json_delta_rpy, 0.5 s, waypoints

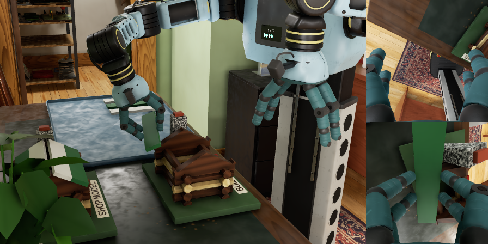R 500 -123 142, -37 18 -91, -70 58 40, 33, tips 19 -23 131, 19 26 131, -19 25 131, -19 -24 131. L 508 263 254, 0 0 -100, 0 -100 0, 112, tips 19 66 131, 19 -66 131, -19 -66 131, -19 66 131. Base. Camera 1165 617 527, -68 -64 -35, -69 72 1

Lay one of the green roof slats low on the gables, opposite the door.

{"right": {"position": {"x": 13.1, "y": 80.0, "z": -15.5}, "rotation": {"roll": 7.6, "pitch": 1.9, "yaw": 10.4}, "grip": 0.16, "thumb": {"thumb_x": 0.0, "thumb_y": 1.8, "thumb_z": -0.8}, "index": {"index_x": 0.0, "index_y": -2.6, "index_z": -1.0}, "middle": {"middle_x": 0.0, "middle_y": -5.6, "middle_z": -1.1}, "ring": {"ring_x": 0.0, "ring_y": 5.1, "ring_z": -1.6}}, "left": {"position": {"x": -0.4, "y": 1.1, "z": -0.1}, "rotation": {"roll": -0.1, "pitch": 0.0, "yaw": 0.0}}}
